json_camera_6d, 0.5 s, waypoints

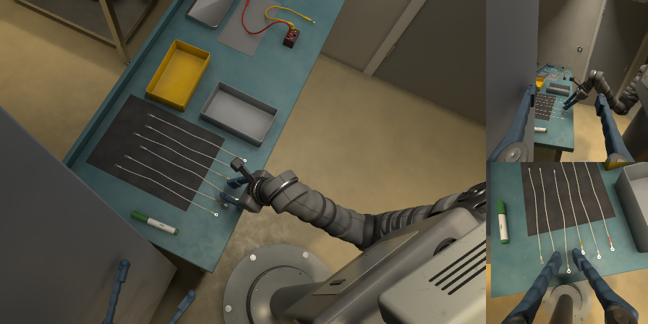R -36 77 1067, -51 5 86, 48 -81 33, 24. L -162 226 740, 39 -83 40, 92 40 -7, 124. Camera 1075, 8 -33 -94
{"right": {"position": [-0.036, 0.077, 1.067], "rotation": [-0.716, -0.578, -0.392, 0.478, -0.815, 0.328], "gripper": 0.024}, "left": {"position": [-0.162, 0.226, 0.740], "rotation": [0.098, -0.390, -0.916, 0.916, 0.395, -0.071], "gripper": 0.124}}

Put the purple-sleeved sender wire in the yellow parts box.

{"right": {"position": [-0.040, 0.088, 1.094], "rotation": [-0.715, -0.578, -0.392, 0.479, -0.814, 0.327], "gripper": 0.014}, "left": {"position": [-0.162, 0.225, 0.740], "rotation": [0.098, -0.390, -0.916, 0.916, 0.396, -0.071], "gripper": 0.124}}
